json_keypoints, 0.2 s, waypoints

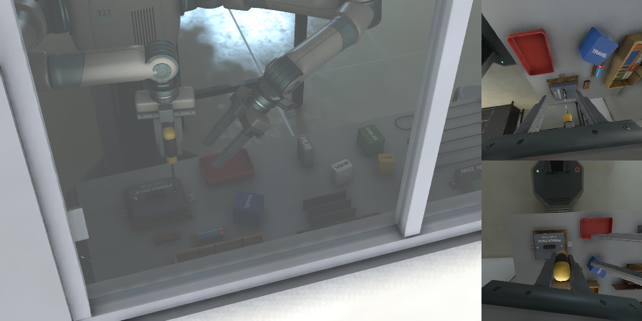R 560 15 181, 0 1 -100, 18 98 1, 29. L 554 118 135, 0 -66 -75, 100 0 0, 70. Base. Camera 1875 -185 1446, -68 19 -70, 28 96 -1
{"right": {"points": [559.3, 14.4, 301.2, 555.2, -9.0, 181.0, 564.2, 39.1, 181.3]}, "left": {"points": [553.8, 197.3, 225.3, 598.8, 117.8, 135.4, 508.9, 117.6, 135.6]}, "base": [0.0, 0.0, 0.000]}

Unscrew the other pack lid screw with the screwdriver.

{"right": {"points": [559.8, 13.7, 301.7, 562.6, 5.1, 181.7, 555.9, 24.0, 181.8]}, "left": {"points": [553.2, 197.0, 225.3, 598.8, 117.8, 135.5, 508.9, 117.2, 135.4]}, "base": [0.4, 0.1, 0.000]}
